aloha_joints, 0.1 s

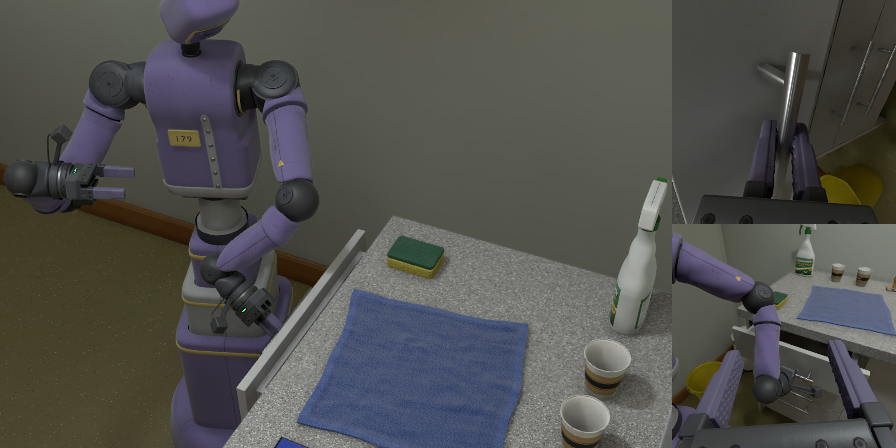R joints 39 24 0 107 -65 89 -49, 335 -67 1133, -9 99 -7, 98 10 15, 68. L joints 67 21 -120 86 -147 101 67, 355 192 794, 37 73 -58, -20 -54 -82, 12. Torso joints 378. Camera 1594 491 2084, -77 -11 -63, -11 99 -4
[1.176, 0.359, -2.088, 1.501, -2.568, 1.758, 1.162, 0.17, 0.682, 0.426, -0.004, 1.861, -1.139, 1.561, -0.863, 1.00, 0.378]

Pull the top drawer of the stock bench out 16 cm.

[1.187, 0.252, -2.127, 1.505, -2.488, 1.796, 1.238, 0.00, 0.681, 0.428, -0.002, 1.864, -1.139, 1.560, -0.862, 1.00, 0.378]
